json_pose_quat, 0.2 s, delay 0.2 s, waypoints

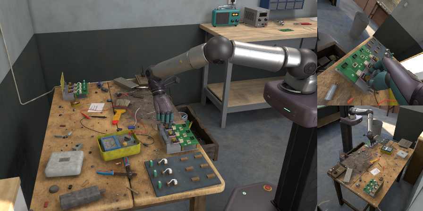R 555 -175 60, 0 0 -100, -12 99 0, 0, tips 10 37 125, 21 58 126, 7 45 70, -10 42 62, -22 41 56. Base. Camera 860 867 714, -22 -86 -46, -97 25 -1
{"arm": {"position": [0.555, -0.175, 0.060], "rotation": [0.001, 0.060, -0.998, -0.002], "gripper": 0.000, "thumb": [0.010, 0.037, 0.125], "index": [0.021, 0.058, 0.126], "middle": [0.007, 0.045, 0.070], "ring": [-0.010, 0.042, 0.062], "little": [-0.022, 0.041, 0.056]}, "base": [0.000, 0.000, 0.000]}

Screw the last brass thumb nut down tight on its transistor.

{"arm": {"rotation": [0.000, 0.056, -0.998, -0.001], "thumb": [0.020, 0.049, 0.120], "index": [0.020, 0.047, 0.122], "middle": [0.007, 0.045, 0.069], "little": [-0.021, 0.041, 0.055]}, "base": [0.001, 0.000, 0.000]}
